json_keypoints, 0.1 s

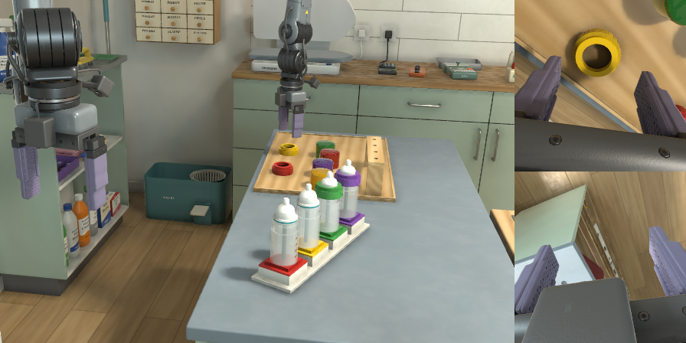R 369 -436 282, 0 0 -100, -94 -35 0, 94. L 27 573 83, 0 0 -100, 90 -44 0, 74. Base. Camera 1056 -884 605, -58 74 -35, 78 63 2
{"right": {"points": [369.6, -436.1, 401.5, 422.6, -416.3, 281.3, 315.6, -455.7, 281.7]}, "left": {"points": [26.3, 572.3, 202.9, 68.6, 552.0, 82.9, -15.6, 593.6, 82.9]}, "base": [0.0, 0.0, 0.000]}

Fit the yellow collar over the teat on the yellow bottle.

{"right": {"points": [369.6, -436.2, 401.8, 422.7, -416.5, 281.6, 315.7, -455.8, 282.0]}, "left": {"points": [23.3, 575.0, 201.9, 66.2, 556.0, 81.9, -19.1, 595.3, 81.9]}, "base": [0.0, 0.2, 0.000]}
